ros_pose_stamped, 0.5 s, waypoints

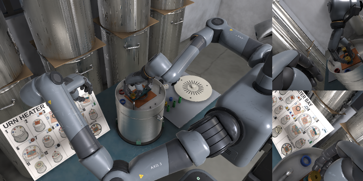R 479 157 263, -1 -1 -100, 92 40 -1, 17, tips 15 30 123, 25 65 124, 6 62 123, -14 42 56. L 523 365 374, 10 -33 -94, -26 90 -34, 20, tips 17 -29 123, 25 -65 125, 6 -65 124, -14 -66 121. Base. Camera -51 624 991, 52 -48 -70, -67 -74 0
right_pose: {position: {x: 0.4794, y: 0.1569, z: 0.2631}, orientation: {x: -0.546, y: -0.837, z: 0.007, w: 0.002}}
right_gripper: {position: 0.0172}
right_thumb: {thumb_x: 0.0154, thumb_y: 0.0296, thumb_z: 0.1232}
right_index: {index_x: 0.0251, index_y: 0.0646, index_z: 0.1237}
right_middle: {middle_x: 0.0056, middle_y: 0.0620, middle_z: 0.1228}
right_ring: {ring_x: -0.0135, ring_y: 0.0425, ring_z: 0.0564}
left_pose: {position: {x: 0.5230, y: 0.3652, z: 0.3735}, orientation: {x: -0.140, y: 0.975, z: -0.173, w: 0.026}}
left_gripper: {position: 0.0197}
left_thumb: {thumb_x: 0.0168, thumb_y: -0.0285, thumb_z: 0.1233}
left_index: {index_x: 0.0251, index_y: -0.0649, index_z: 0.1249}
left_middle: {middle_x: 0.0056, middle_y: -0.0645, middle_z: 0.1244}
left_ring: {ring_x: -0.0142, ring_y: -0.0655, ring_z: 0.1211}
base: {forward: 0.0000, left: 0.0000, turn_left: 0.000}

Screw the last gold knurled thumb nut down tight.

right_pose: {position: {x: 0.4793, y: 0.1599, z: 0.2635}, orientation: {x: -0.822, y: -0.569, z: 0.002, w: -0.002}}
right_gripper: {position: 0.0033}
right_thumb: {thumb_x: 0.0159, thumb_y: 0.0307, thumb_z: 0.1232}
right_index: {index_x: 0.0252, index_y: 0.0639, index_z: 0.1237}
right_middle: {middle_x: 0.0056, middle_y: 0.0611, middle_z: 0.1226}
right_ring: {ring_x: -0.0134, ring_y: 0.0426, ring_z: 0.0562}
left_pose: {position: {x: 0.5237, y: 0.3660, z: 0.3729}, orientation: {x: -0.140, y: 0.974, z: -0.174, w: 0.026}}
left_gripper: {position: 0.0201}
left_thumb: {thumb_x: 0.0166, thumb_y: -0.0277, thumb_z: 0.1238}
left_index: {index_x: 0.0252, index_y: -0.0651, index_z: 0.1248}
left_middle: {middle_x: 0.0056, middle_y: -0.0650, middle_z: 0.1247}
left_ring: {ring_x: -0.0142, ring_y: -0.0657, ring_z: 0.1211}
base: {forward: 0.0000, left: 0.0001, turn_left: 0.001}
